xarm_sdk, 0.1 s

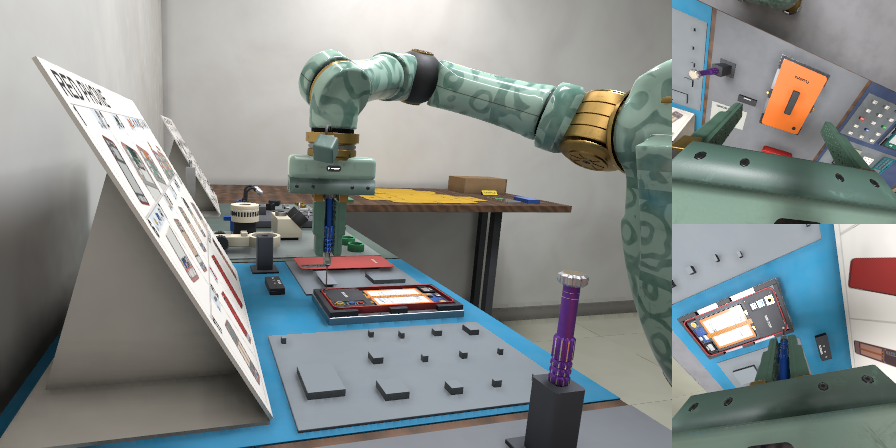R 558 -307 78, 0 0 -100, 97 -26 0, 13. L 535 224 234, 0 0 -100, 0 100 0, 110. Base. Camera 807 268 221, -40 -90 -18, -91 40 5
right.set_servo_cartesian([558.5, -307.1, 78.1, -179.9, 0.2, 74.9])
right.set_gripper_position(103)
left.set_servo_cartesian([535.3, 224.2, 234.0, 180.0, -0.1, -179.9])
left.set_gripper_position(850)
base.move(0.0, 0.0, 0.0)

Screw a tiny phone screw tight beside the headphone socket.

right.set_servo_cartesian([558.8, -307.0, 77.9, -180.0, 0.0, 90.4])
right.set_gripper_position(53)
left.set_servo_cartesian([535.2, 224.3, 234.0, 180.0, -0.1, -179.9])
